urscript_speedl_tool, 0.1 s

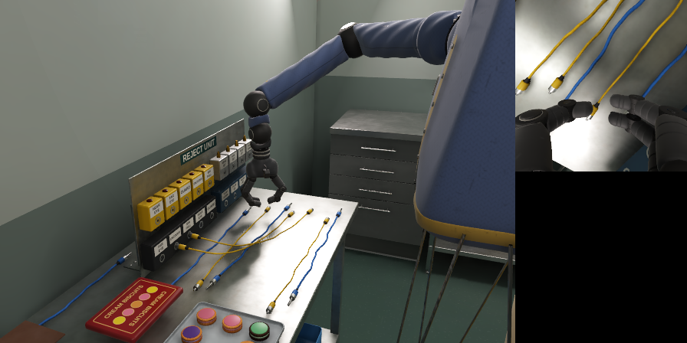R 11 640 1409, 4 100 2, -99 4 -15, 24, tips 0 -24 158, 15 22 160, -15 22 160. Base. Camera 689, -1 35 94, 100 2 0

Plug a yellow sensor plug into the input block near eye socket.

speedl(in_tool([-0.021, 0.001, 0.017, -0.02, -0.05, 1.25]), a=5)
rq_move(215)
set_thumb([0.000, 0.000, 0.000])
set_index([0.000, 0.000, 0.000])
set_middle([0.000, 0.000, 0.000])
set_base([0.000, 0.000, 0.00])
